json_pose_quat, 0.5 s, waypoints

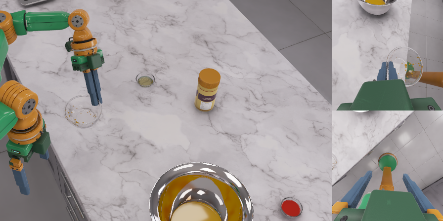R 278 25 348, 0 0 -100, 0 -100 0, 80. L 272 383 181, 35 -42 -84, -50 -84 21, 4. Camera 627 -453 1227, -12 63 -77, 96 27 7
{"right": {"position": [0.278, 0.025, 0.348], "rotation": [0.001, -1.000, 0.000, 0.001], "gripper": 0.080}, "left": {"position": [0.272, 0.383, 0.181], "rotation": [0.170, 0.931, -0.228, 0.227], "gripper": 0.004}}

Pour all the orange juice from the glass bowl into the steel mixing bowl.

{"right": {"rotation": [0.000, -1.000, 0.000, 0.001]}, "left": {"position": [0.213, 0.408, 0.091], "rotation": [0.214, 0.923, -0.237, 0.213], "gripper": 0.000}}
